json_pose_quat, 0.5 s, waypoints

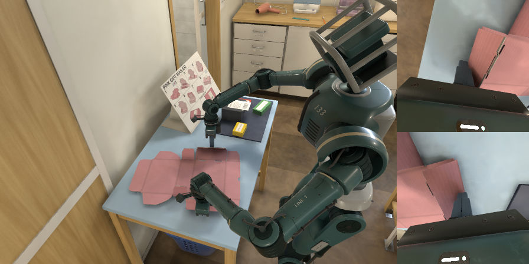R 517 -178 36, -2 13 -99, 9 -99 -13, 0. L 481 208 36, 1 -12 -99, 9 -99 12, 0. Base. Camera 317 850 1019, 19 -74 -65, -98 -20 -6
{"right": {"position": [0.517, -0.178, 0.036], "rotation": [0.066, -0.997, -0.045, 0.009], "gripper": 0.000}, "left": {"position": [0.481, 0.208, 0.036], "rotation": [0.061, 0.997, 0.045, 0.001], "gripper": 0.000}, "base": [0.000, 0.000, 0.000]}

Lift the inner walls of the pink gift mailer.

{"right": {"position": [0.516, -0.154, 0.068], "rotation": [0.066, -0.997, -0.045, 0.011], "gripper": 0.005}, "left": {"position": [0.484, 0.183, 0.067], "rotation": [0.062, 0.997, 0.044, 0.000]}}
